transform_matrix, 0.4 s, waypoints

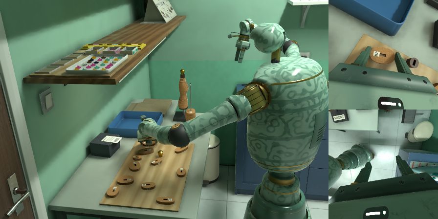R 481 -434 322, 11 23 -97, 70 -71 -9, 70. L 613 279 27, 49 -50 -71, -72 -70 0, 67. Base. Camera -478 1397 843, 61 -70 -38, -77 -64 -5
right matrix: 0.707 0.698 0.114 0.481 0.665 -0.711 0.229 -0.434 0.241 -0.086 -0.967 0.322; gripper: 0.070
left matrix: 0.497 -0.716 0.491 0.613 -0.511 -0.699 -0.501 0.279 0.701 -0.002 -0.713 0.027; gripper: 0.067
base: 0.000 0.000 0.000

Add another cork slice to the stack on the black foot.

right matrix: 0.707 0.698 0.115 0.481 0.665 -0.711 0.229 -0.434 0.242 -0.086 -0.967 0.322
left matrix: 0.658 -0.523 0.541 0.605 -0.407 -0.852 -0.328 0.222 0.633 -0.004 -0.774 0.157; gripper: 0.062
